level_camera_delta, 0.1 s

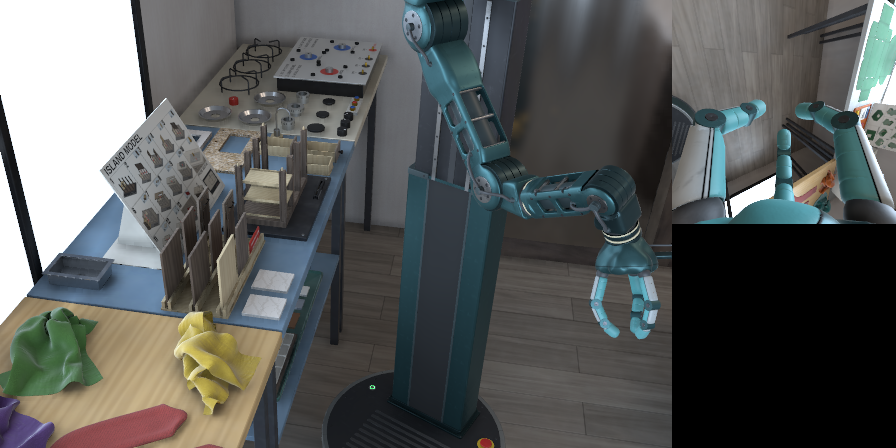R 506 841 993, 6 84 -54, -62 -39 -68, 39, tips 0 -34 153, 21 12 153, -21 12 153. Base. Camera 1120, 1 54 84, 100 -1 0

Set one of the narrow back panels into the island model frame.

R459500464492500504488t500505498i493496497m507496497 B500500500
